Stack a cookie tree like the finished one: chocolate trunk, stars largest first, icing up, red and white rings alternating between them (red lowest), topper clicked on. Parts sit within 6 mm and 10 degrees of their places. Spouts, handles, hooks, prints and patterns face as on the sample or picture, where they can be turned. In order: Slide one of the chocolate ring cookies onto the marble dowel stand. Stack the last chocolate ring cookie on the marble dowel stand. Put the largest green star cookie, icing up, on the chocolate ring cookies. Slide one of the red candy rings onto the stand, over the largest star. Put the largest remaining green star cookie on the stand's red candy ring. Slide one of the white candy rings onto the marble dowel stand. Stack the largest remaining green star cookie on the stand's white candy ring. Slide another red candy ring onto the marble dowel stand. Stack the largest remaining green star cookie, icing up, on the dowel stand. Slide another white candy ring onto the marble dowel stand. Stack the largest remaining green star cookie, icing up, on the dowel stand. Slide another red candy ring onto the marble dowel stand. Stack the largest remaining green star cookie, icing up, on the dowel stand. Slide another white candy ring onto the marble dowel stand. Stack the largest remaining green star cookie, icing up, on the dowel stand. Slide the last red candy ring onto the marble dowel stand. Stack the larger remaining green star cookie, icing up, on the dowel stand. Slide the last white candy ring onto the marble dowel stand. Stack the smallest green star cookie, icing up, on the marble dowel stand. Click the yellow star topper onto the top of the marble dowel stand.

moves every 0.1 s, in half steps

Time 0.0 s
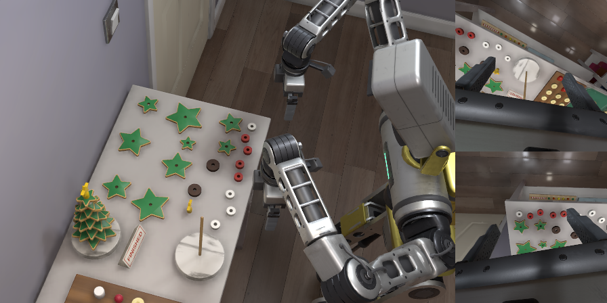C557 R561838509500600500500500400110e609776562 L545825424500600500501500400110e576782360

hold
R498500500
R494498501501500504500
R485498505499502508500
R475496508499502514500
R464492513498502521500e518502507
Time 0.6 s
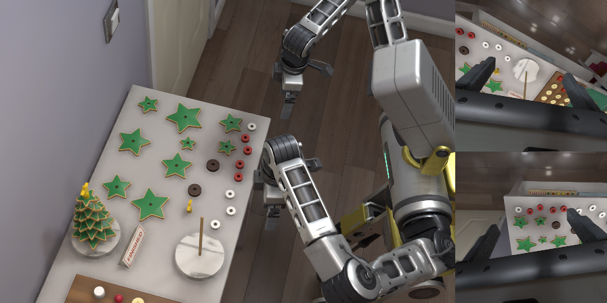C557 R558837510494600500500500400110e610776563 L545825424500600500501500400110e576782360

R454486516497504527500e521500506
R446480518496504533500e524502508
R439474523497504539500e526504512
R432466528498502543500e526508512
R426456529498500547500e529510513
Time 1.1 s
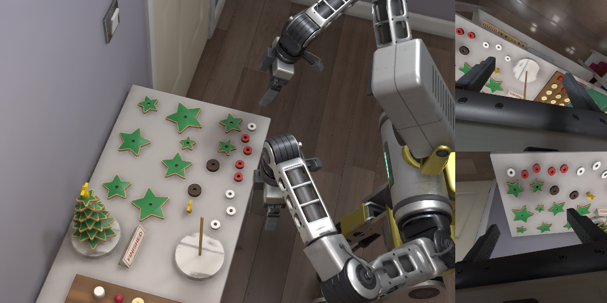C557 R543831516463593497497496400110e617777565 L545825424500600500501500400110e576782360

R427444533499498551500e533512512
R427432535500498557500e535516516
R431420537501494561500e535520516
R439410533503490562500e535522516
R449400531507488564500e535526516
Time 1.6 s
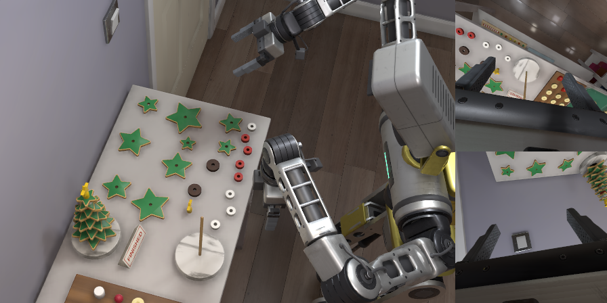C557 R524812525421561494505496400110e626782570 L545825424500600500501500400110e576782360

R460394525509486563500e533530516
R473392519512482565500e531534517
R489392508516476564500e529538517
R506396497521472563500e526540518
R520406484525470561500e519544517
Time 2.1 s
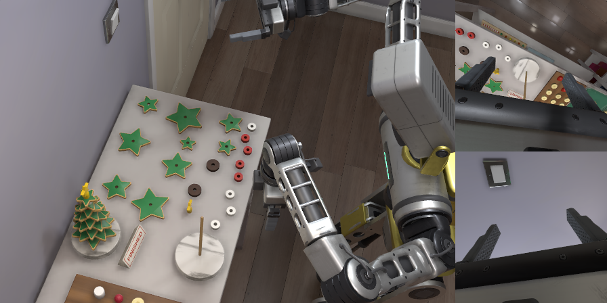C557 R518783529402508480521517404110e634791574 L545825424500600500501500400110e576782360

R532420472529468558500e513546516
R544436462535466557500e509550515
R552456452540466554500
R555478445546466551500e496550513
R555500443553468549500e492548512
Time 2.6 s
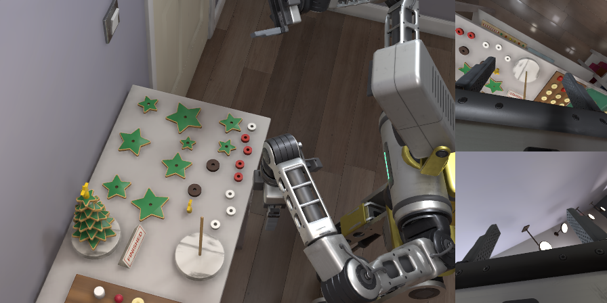C557 R529768519417475450530556423110e637803577 L545825424500600500501500400110e576782360

R551520442559472546500e488544510
R546536441561474546500e477542508
R542552440563474544500e473540507
R538564442564474541500e468532506
R531574448566476539500e466524504
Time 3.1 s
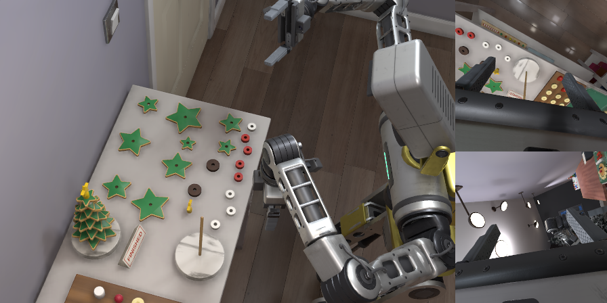C557 R542777503445483418510596473110e631814579 L545825424500600500501500400110e576782360

R524582455568478539500e464518500
R518588462569478534500e461518499
R510588474568480530500e457514498
R501586486566482529500e463502496 Le502498498
R495582497566484527500e466496494
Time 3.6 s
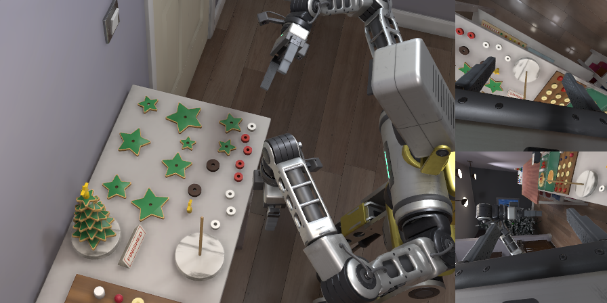C557 R547802493463526411475590537110e621818579 L545825424500600500501500400110e576782360

R491582508570484528500e464490494 Le502500500
R483572517565488525500e468490493
R480558526558492520500e472488493
R479548530554494519500e472484491
R480536534552496517500e479484494
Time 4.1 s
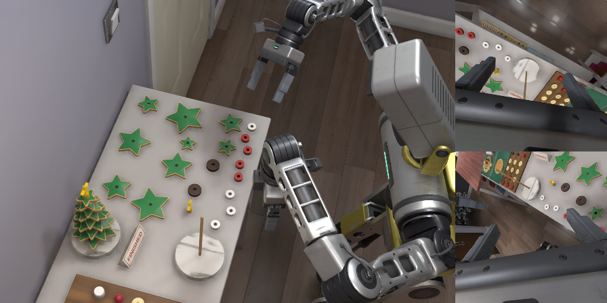C557 R543819497462563432455552573110e612815577 L545825424500600500501500400110e576782360

R480528534547498514500e483482495
R480520534541500513500e485484495
R482514534536500510500e485486495
R485510529530500509500e489490496
R486506525524502508500e493486495
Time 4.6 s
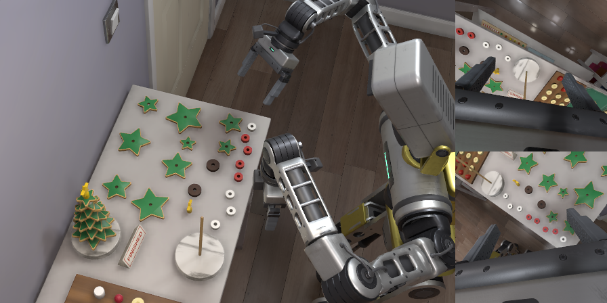C557 R537825507453580462449511585110e608811576 L545825424500600500501500400110e576782360

R489502520519502505500
R495500515513500504500
R497500509507500503500
hold
hold
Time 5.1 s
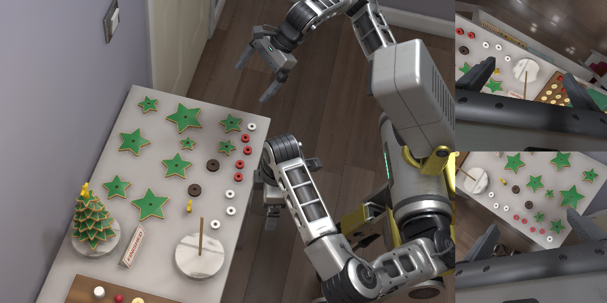C557 R536825510450582471449500586110e608809575 L545825424500600500501500400110e576782360

hold
L500500500500458500460
L500500500500414500460
L500500500500398500460
L500500500500398500484e515476505
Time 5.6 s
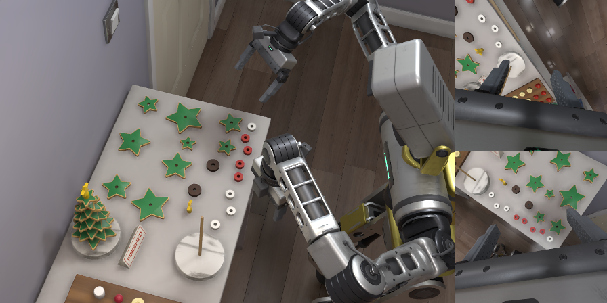C557 R536825510450582471449500586110e608809575 L545825424500600500557500418056e577780360

L500500500500398500500
L500498500500398500500
L500500500500398500500e518474507
L500500500500398500500
L500500500500398500500
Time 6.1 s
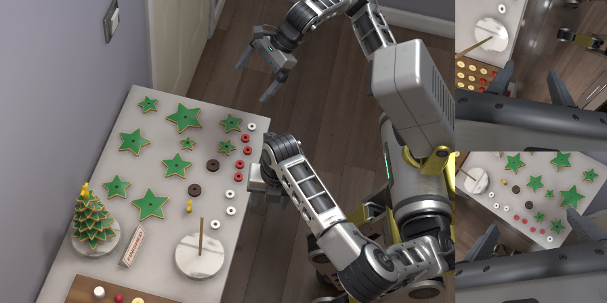C557 R536825510450582471449500586110e608809575 L545825424500600500600500499055e582773362

L500498498500404502500e519476507
L499494492505436503500
R500500500 L499488484511472504500
L497482470516486509500
L495476460521486513500
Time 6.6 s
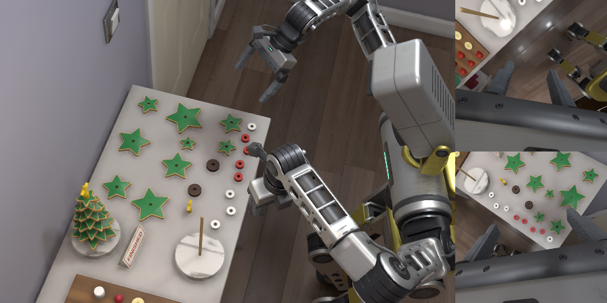C557 R536825510450582471449500586110e608809575 L545822419494599509591502541055e587771357

L496472456523484514500
L496472454525484514500
L494472454525484516500
L494470454523482516500e551530444
L496468454523482514500e550530450
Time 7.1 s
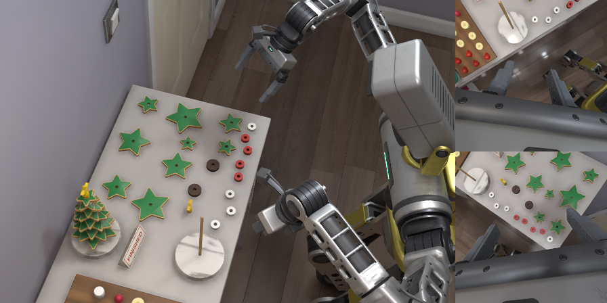C557 R536825510450582471449500586110e608809575 L543814407477593529583503556055e600778339

L494470454523484514500e546538453
L494472454523484514500e543542456
L494472456522484512500
L496476466516488509500
L498486478511492506500
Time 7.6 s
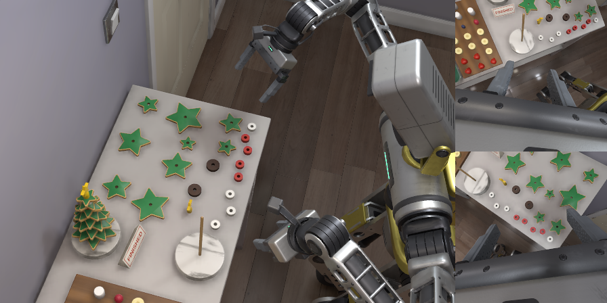C557 R536825510450582471449500586110e608809575 L542807396463583542575500567055e611789329

L498494490
hold
hold
hold
L500500500500500502500 B504500500
B517500500
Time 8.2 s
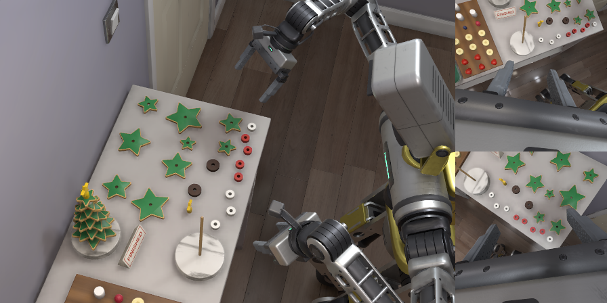C557 R536825510450582471449500586110e607809575 L542807395461582543574500567055e612790328

B532500500
L492502499500500498500 B542500500
B542500499
B532500499
B515500500
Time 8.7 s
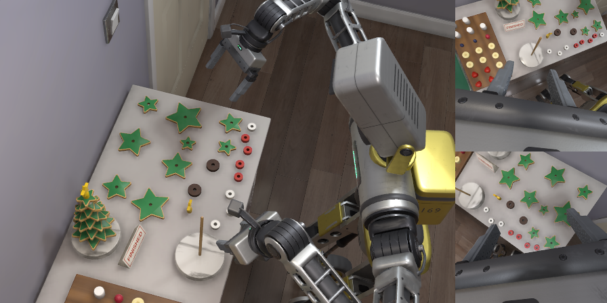C557 R516826510451582471450500586110e588809575 L521807395462582543574500567055e592790328

hold
L506498501
hold
hold
hold
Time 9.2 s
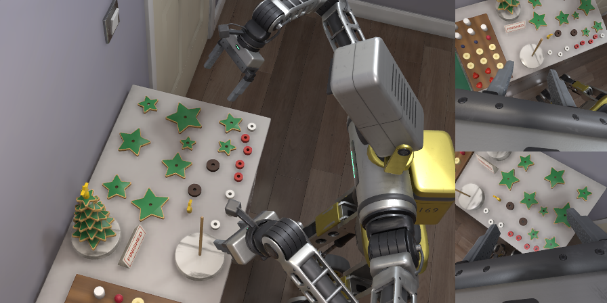C557 R516825510450582471450500586110e588809575 L522807395461582543574500567055e592790328

hold
hold
hold
R496516489498494500460 L506500491500496500500
R491536473498488502460 L515500479500492500500
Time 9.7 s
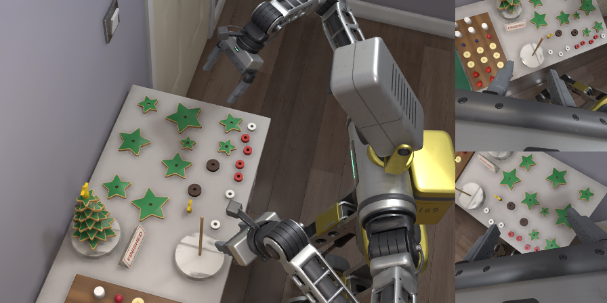C557 R515828509451581469447501585096e588809575 L523807394461582542573500569055e593791327

R486558458499482504460 L520500466500490500500e517532483
R484572446497476505468 L525500459500488500500
R481582440494472503500 L522502464500488500500
R481584440495472505500 L516500475500492500500
R481584440495472505500 L508500488
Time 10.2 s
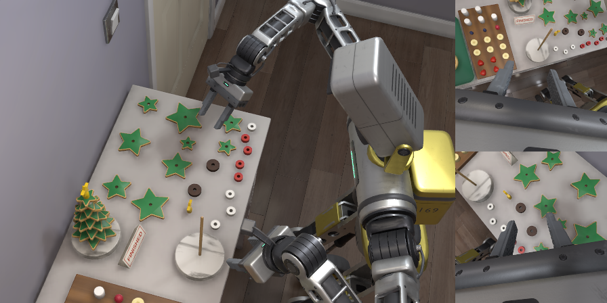C557 R511848494457578455429501570049e581814573 L528807386457582538566500575055e598798323

R481582440495472505500
R482582442495472505500 L500500500
R484582442495472505500e455526476
R484574446497478505500e454522472 L500500500500498500500
R485566452496486503500e458524471
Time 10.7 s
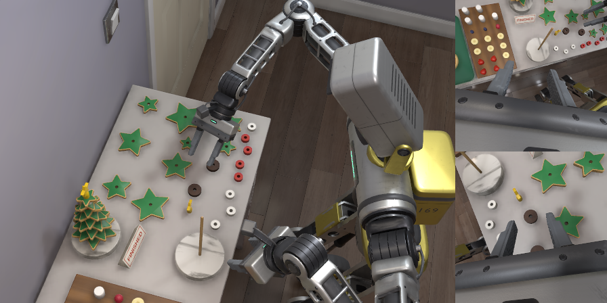C557 R506870478466575443414500551049e569821567 L528807385457582538566500575055e598799323

R486564456498492502500e460526469
R484564456e459524467
R487554462
R491538473
R496520489
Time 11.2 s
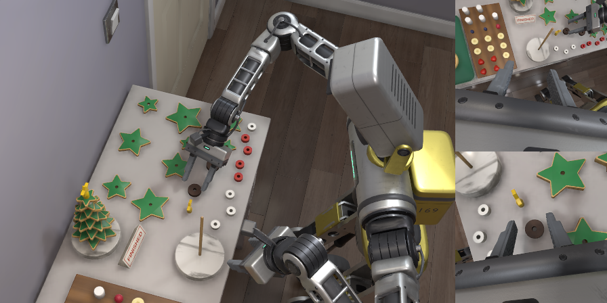C557 R503884469467574442413500549049e560827560 L528807385457582538566500575055e598799323

R499506496
hold
hold
R498516502500500498497
R498532502500500498496
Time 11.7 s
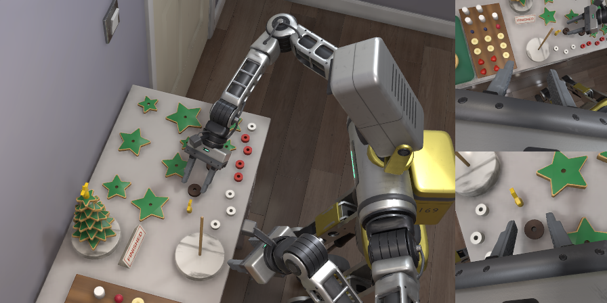C557 R502886469467574442413501549044e560828559 L528807385457582538566500575055e598799323

R500538500
R500530500500500502497
R500518500
R500506500500500500497
hold
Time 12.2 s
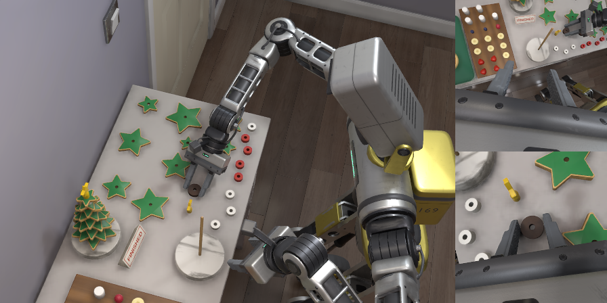C557 R502892469467574442413500549039e559831558 L528807385457582538566500575055e598799323

R500500500500500500497
hold
hold
hold
R500478500
R501454496
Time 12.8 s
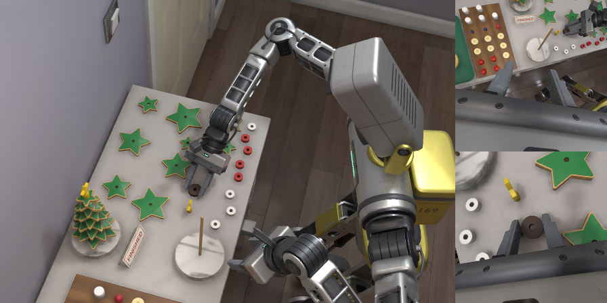C557 R502890468467574442413500549036e559830558 L528807386457582538566500575055e598799323

R503428483
R508412468e486460492
R510404454
R513406447
R514410445
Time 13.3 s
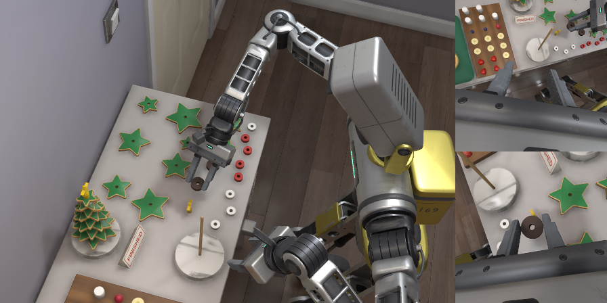C557 R505867459467574442413500549036e555821555 L528807385457582538566500575055e598799323

R512410445
R512408445e473450462
R512408445
R514410443
R514410441
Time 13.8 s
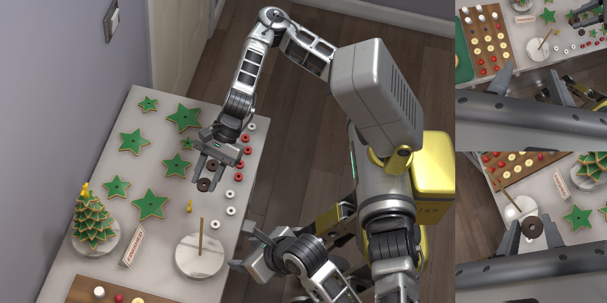C557 R508845446467574442413500549036e548808545 L528807385457582538566500575055e598799323

R515418436
R516434432
R514470443
R509504460
R503514481
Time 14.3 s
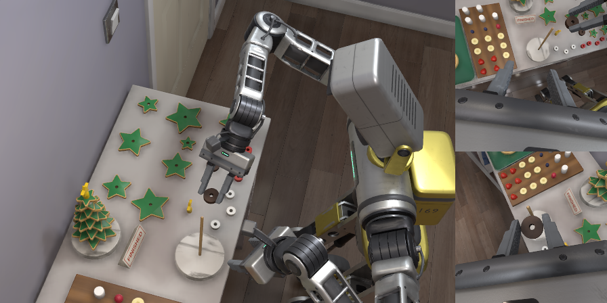C557 R512830429467574442413500549036e543800531 L528807385457582538566500575055e598799323

hold
hold
hold
R491500483
R482502467
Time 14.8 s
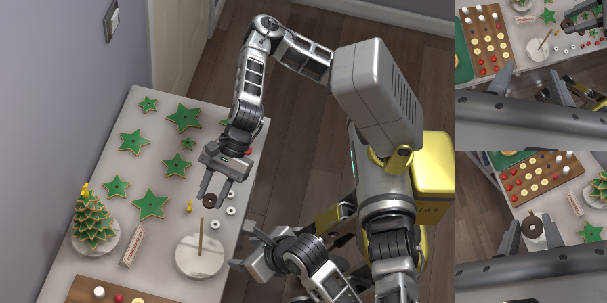C557 R511831426467574442413500549036e542800529 L528807386457582538566500575055e598799323

R478506457
R478508459500502500500e489496459
R485516474e493498475
R494524489
R500530498
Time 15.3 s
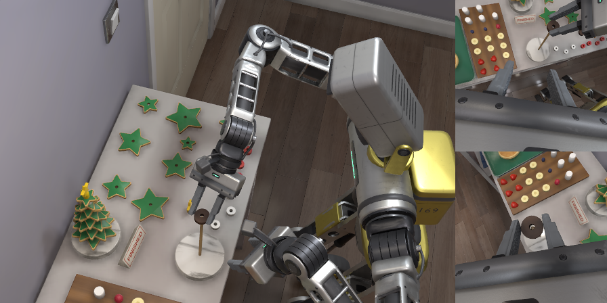C557 R507834419467574442413500550036e540801521 L528807385457582538566500575055e598799323

R502534500
R500550502
R500566500
R500578500
R500584500
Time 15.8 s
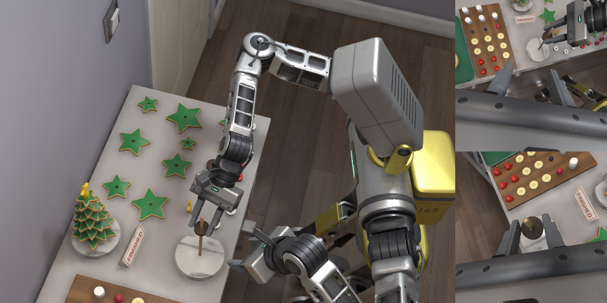C557 R507852419467574442413500550036e538808522 L528807385457582538566500575055e598799323

R500586500
R500584500
R500584500e496542499
R500584502e499544496
R500582500e499544496 Le496504501
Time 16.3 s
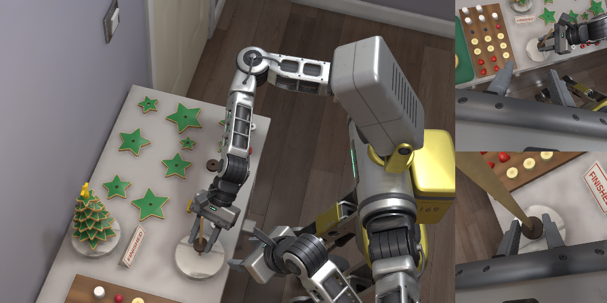C557 R507875419467574442413500550036e537820521 L528806386457582538566500575055e598798323

R500574500
R500556500
R500536500
R500518502
hold
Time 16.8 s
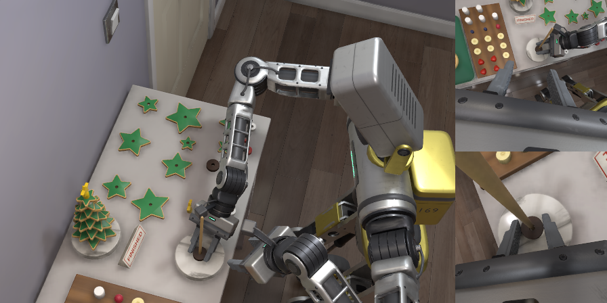C557 R507886419467574442413500550036e538829520 L528807386457582538566500575055e598799323

R500500500
hold
R500500500500500500512
hold
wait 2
R500496502
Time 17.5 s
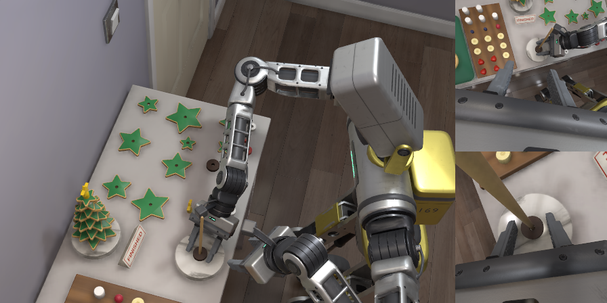C557 R507886419467574442413500550048e538829520 L528807385457582538566500575055e598799323

R506482511
R512466524
R524462555
R531468584500502500500e525470581
R522474602500506500500
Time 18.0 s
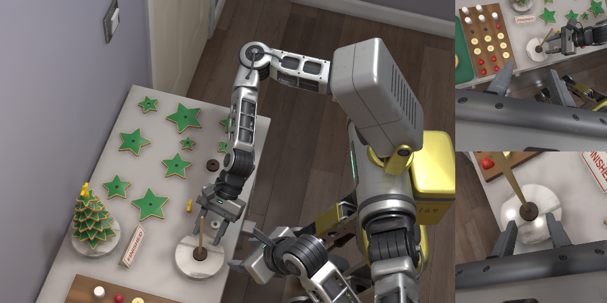C557 R512878430466574442414500551048e541824532 L528807385457582538566500575055e598799323

R511480608500510498500
R504484611500510500500
R502484611500510500500e565480590
R503484609502510500500e570478585
R503486609502512500500e577484578 Le502498500
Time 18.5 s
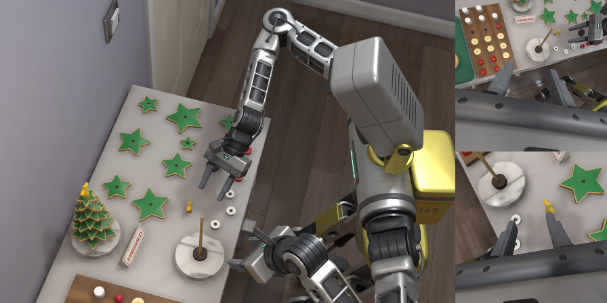C557 R513873460460574446419500558048e557819557 L528806386457582538566500575055e598799323

R503498605500512498500e581494569
R502508599500510498500e582502559
R501530585e567508543
R502550569e552512531
R501552551
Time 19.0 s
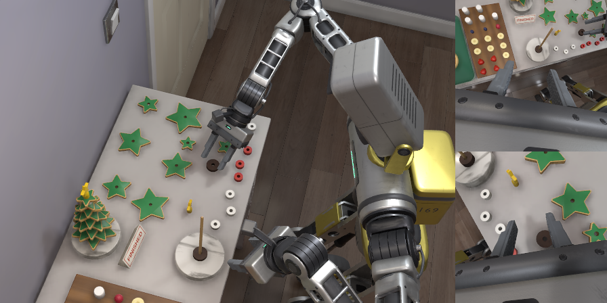C557 R514878485458574448423500564048e576820571 L528807386457582538566500575055e598799323

R502542534
R499522518
R499508506
hold
hold
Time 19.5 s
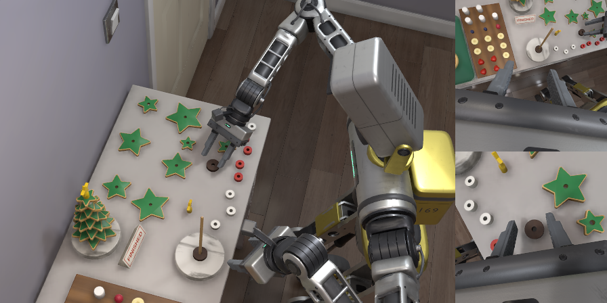C557 R514884489458574448423500564048e579821573 L528807385457582538566500575055e598799323

R500516500500500500497
R500530498500500502496
R500536500
R500530500500500500497
R502518500
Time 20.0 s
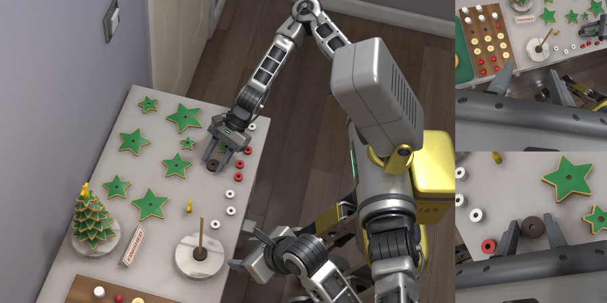C557 R514891489457574448423500564041e578824572 L528807386457582538566500575055e598799323

R502506500500500500497
R500500500
R498500500500500500497
hold
R500500500
hold
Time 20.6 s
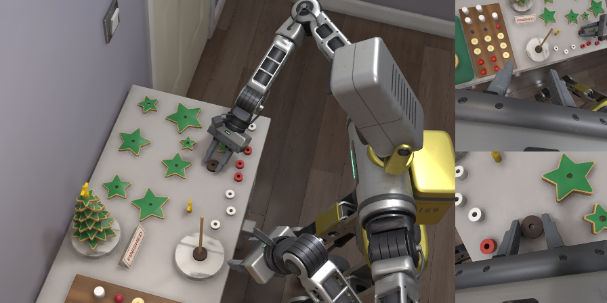C557 R514892489457574448423500564035e578824572 L528807385457582538566500575055e598799323

hold
R500480500
R499458494
R498436476
R494424456500498500500e474472488
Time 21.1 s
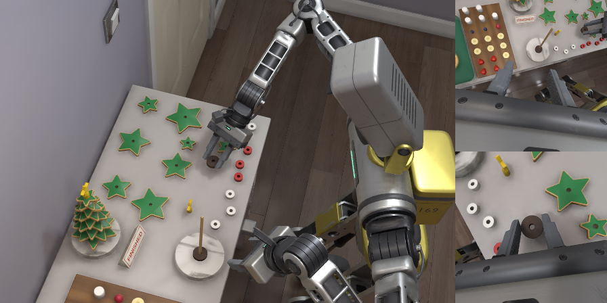C557 R514881486457574448423500564035e578822572 L528807386457582538566500575055e598799323

R493422438500494500500e457468475
R493426428500494500500e445472465
R493430424500494500500e442470462
R492430422500494500500e441464454
R492430422500494500500
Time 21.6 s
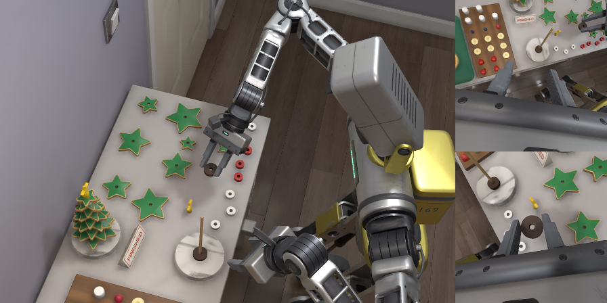C557 R512863468460574446420500560035e564813563 L528807386457582538566500575055e598799323

R492430424500494500500
R491428424498494500500
R492430424498494500500
R492430424500494500500
R492430424500494500500
